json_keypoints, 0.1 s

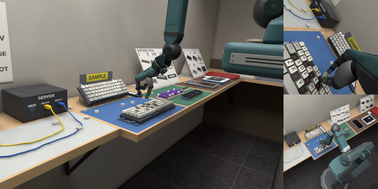R 499 31 900, 5 -16 -99, 96 27 0, 5, tips 15 32 125, 16 60 126, 6 43 73. Camera -23 775 1138, 56 -79 -25, -80 -59 6
{"arm": {"points": [493.1, 49.8, 1018.5, 487.1, 27.3, 900.1, 510.7, 33.9, 900.2], "thumb": [14.8, 32.2, 124.6], "index": [15.5, 59.8, 125.7], "middle": [5.9, 43.5, 72.5]}}

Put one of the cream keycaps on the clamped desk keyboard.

{"arm": {"points": [482.5, 31.6, 1010.9, 475.5, 13.4, 892.0, 495.9, 17.5, 892.0], "thumb": [15.1, 35.1, 124.8], "index": [15.5, 57.9, 125.1], "middle": [5.8, 43.3, 72.2]}}
